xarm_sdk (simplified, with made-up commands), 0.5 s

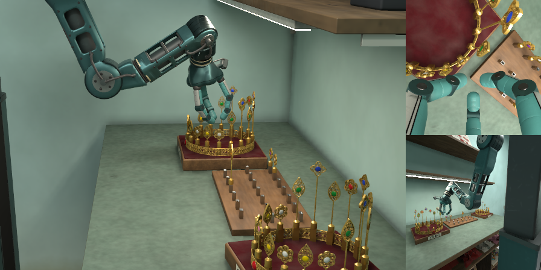R 484 74 155, 28 -3 -96, 24 -96 10, 21, tips 0 -19 153, 16 9 152, -16 9 152. Base. Camera 305 -1393 534, 10 95 -28, 100 -9 1
arm.set_servo_cartesian([484.4, 73.7, 154.9, 173.8, -15.0, 15.8])
arm.set_gripper_position(121)
arm.move_thumb(0.0, -18.8, 152.6)
arm.move_index(16.4, 9.5, 152.3)
arm.move_middle(-16.3, 9.4, 152.4)
base.move(0.0, 0.0, 0.0)

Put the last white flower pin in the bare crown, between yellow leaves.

arm.set_servo_cartesian([572.2, -13.1, 124.7, 172.4, -15.1, 25.5])
arm.move_thumb(0.0, -18.8, 152.5)
arm.move_index(16.7, 9.2, 152.4)
arm.move_middle(-16.4, 9.4, 152.4)
base.move(0.1, 0.0, 0.0)
